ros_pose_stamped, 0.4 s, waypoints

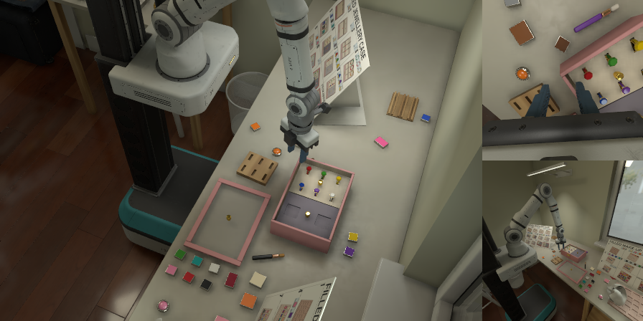R 469 -92 97, 2 0 -100, 88 -48 2, 41. Base. Camera 677 -993 1279, -24 55 -80, 92 39 0
pose: {position: {x: 0.4689, y: -0.0916, z: 0.0966}, orientation: {x: 0.860, y: 0.510, z: 0.007, w: 0.006}}
gripper: {position: 0.0410}
base: {forward: 0.0000, left: 0.0000, turn_left: 0.000}

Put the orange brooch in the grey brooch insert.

pose: {position: {x: 0.3939, y: -0.0474, z: 0.0836}, orientation: {x: 0.923, y: 0.384, z: -0.004, w: -0.003}}
base: {forward: -0.0002, left: 0.0000, turn_left: 0.000}
